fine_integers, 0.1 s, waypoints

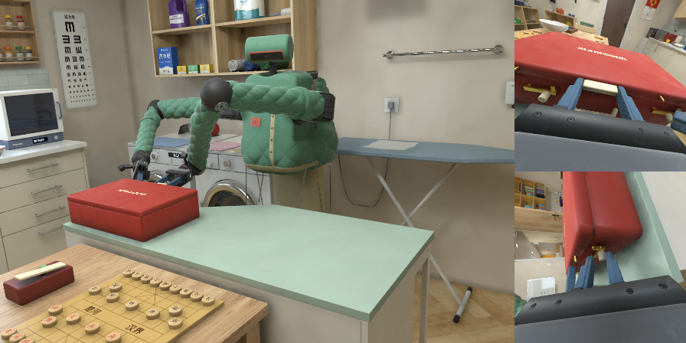R 594 -387 871, 67 64 -39, 1 -53 -85, 22. L 603 -216 902, 99 1 -16, 1 -100 0, 60. Base. Camera 1809 1148 1375, -78 -57 -24, -58 81 -5
59388,-38710,87128,-20093,4207,-7731,2180,60285,-21593,90248,-23922,-102,-20269,5993,0,0,0

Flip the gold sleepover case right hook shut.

59417,-38710,87090,-20139,4241,-7750,1880,60341,-21586,90196,-24008,-31,-20239,5583,1,4,3
